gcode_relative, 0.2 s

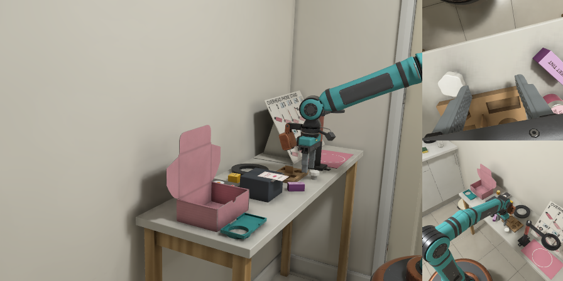R 474 296 64, 0 0 -100, -38 92 0, 60. Camera -632 1549 558, 79 -57 -24, -58 -81 2

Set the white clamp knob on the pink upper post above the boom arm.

G4 P0
